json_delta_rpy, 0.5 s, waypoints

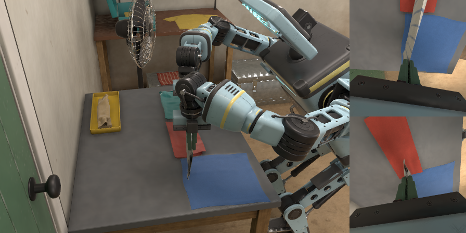R 571 29 912, 1 13 -99, -99 17 1, 2. L 605 234 914, -1 1 -100, -99 16 1, 2. Base. Camera 789 1066 1554, -13 -84 -53, -99 17 -2

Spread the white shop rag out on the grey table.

{"right": {"position": {"x": -75.1, "y": -79.4, "z": 1.2}, "rotation": {"roll": -1.5, "pitch": 5.7, "yaw": 2.7}, "grip": 0.03}, "left": {"position": {"x": -89.2, "y": -78.9, "z": 0.6}, "rotation": {"roll": 0.6, "pitch": 4.8, "yaw": 2.4}, "grip": 0.03}, "base": {"forward": -0.1, "left": 0.0, "turn_left": 0.0}}
